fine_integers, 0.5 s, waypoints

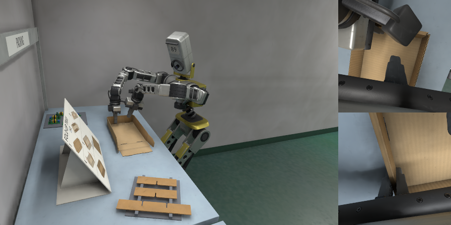R 502 -72 22, 0 0 -100, 10 100 0, 8. L 436 6 85, 23 -30 -93, -96 9 -27, 0. Base. Camera 901 1179 615, -51 -78 -36, -85 52 9
50166,-7207,2224,1555,31363,-68,835,43649,589,8549,20094,-23017,5977,0,0,0,0

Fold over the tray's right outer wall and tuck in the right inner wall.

50189,-7223,2187,1482,31368,41,0,42547,-5851,5859,20809,-23785,6339,0,1,-2,0
